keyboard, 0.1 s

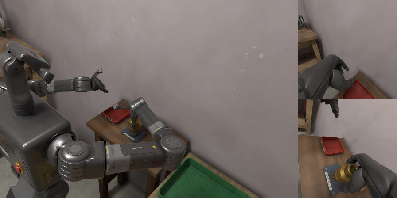R -2 939 954, 0 100 -1, 1 1 100, 63, tips 15 8 125, 24 86 125, 6 86 125, -10 40 65, -22 39 59. L -177 862 1121, 60 75 28, 43 0 -90, 16, tips 15 -25 124, 15 -68 125, 6 -44 75, -9 -40 66, -21 -39 60. Base. Camera 1040, 5 63 77, 100 -8 0

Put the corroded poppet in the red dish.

R> d1 r1 e11
